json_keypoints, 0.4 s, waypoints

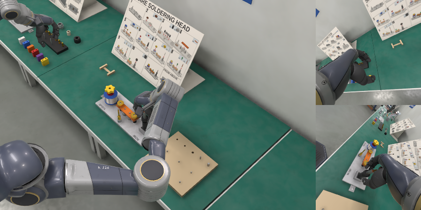R 545 -108 96, 0 0 -100, 4 100 0, 31, tips 15 24 124, 24 70 126, 6 70 125, -10 40 66, -22 39 60. L 481 398 193, 0 0 -100, -97 -26 1, 48, tips 15 -15 124, 24 -78 125, 6 -78 125, -10 -40 66, -21 -39 60. Base. Camera 10 -756 1097, 45 49 -74, 73 -68 0
{"right": {"points": [545.3, -107.2, 215.6, 543.6, -133.2, 95.7, 545.7, -81.9, 95.5], "thumb": [15.0, 23.5, 124.1], "index": [24.0, 70.0, 125.7], "middle": [6.0, 69.7, 125.1], "ring": [-9.7, 40.1, 65.8], "little": [-21.6, 38.9, 59.8]}, "left": {"points": [481.6, 398.9, 313.3, 448.1, 389.6, 193.5, 514.0, 407.1, 193.1], "thumb": [14.8, -15.0, 124.5], "index": [23.7, -78.0, 125.0], "middle": [6.3, -78.4, 124.9], "ring": [-9.8, -39.8, 66.5], "little": [-21.1, -38.8, 59.6]}, "base": [0.0, 0.0, 0.000]}

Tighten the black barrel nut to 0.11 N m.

{"right": {"points": [545.0, -106.7, 215.8, 561.3, -126.5, 95.7, 529.1, -86.1, 95.8], "thumb": [14.5, 22.9, 124.1], "middle": [5.9, 70.4, 125.1], "ring": [-9.8, 40.3, 65.8], "little": [-21.5, 38.9, 59.9]}, "left": {"points": [481.7, 399.6, 312.3, 447.9, 390.1, 192.5, 514.5, 407.8, 192.1], "thumb": [14.9, -14.5, 124.1], "index": [23.8, -77.6, 125.0], "middle": [5.6, -78.0, 124.9], "ring": [-9.9, -39.8, 66.3], "little": [-20.9, -38.7, 59.7]}}
